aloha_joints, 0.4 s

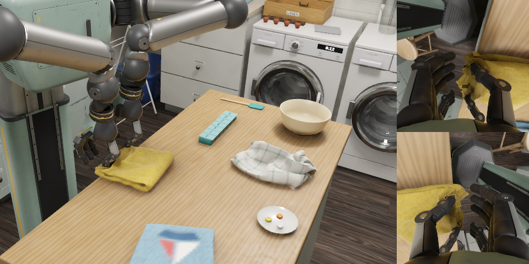R joints 109 18 -113 131 -60 13 1, 302 -53 45, -20 2 -98, -93 -33 18, 28, tips 0 -24 145, 23 22 147, 0 22 147, -23 21 147. L joints 97 26 -101 141 -70 2 43, 267 55 46, -15 -13 -98, 93 31 -18, 28, tips 0 24 145, 23 -22 146, 0 -22 146, -23 -22 146. Torso joints 743. Base. Camera 1120 -639 708, -55 67 -50, 75 65 6
[1.696, 0.453, -1.769, 2.467, -1.214, 0.036, 0.753, 0.22, 0.000, 0.024, 0.145, 0.023, -0.022, 0.146, 0.000, -0.022, 0.146, -0.023, -0.022, 0.146, 1.906, 0.321, -1.981, 2.291, -1.051, 0.228, 0.026, 0.22, 0.000, -0.024, 0.145, 0.023, 0.022, 0.147, 0.000, 0.022, 0.147, -0.023, 0.021, 0.147, 0.743, 0.000, 0.000, 0.000]

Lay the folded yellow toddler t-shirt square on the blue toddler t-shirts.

[1.665, 0.470, -1.761, 2.465, -1.184, 0.068, 0.740, 0.25, 0.000, 0.025, 0.145, 0.023, -0.024, 0.146, 0.000, -0.024, 0.146, -0.023, -0.023, 0.146, 1.890, 0.321, -1.980, 2.291, -1.055, 0.280, 0.027, 0.25, 0.000, -0.026, 0.145, 0.023, 0.023, 0.147, 0.000, 0.023, 0.147, -0.023, 0.023, 0.146, 0.743, 0.000, 0.000, 0.000]
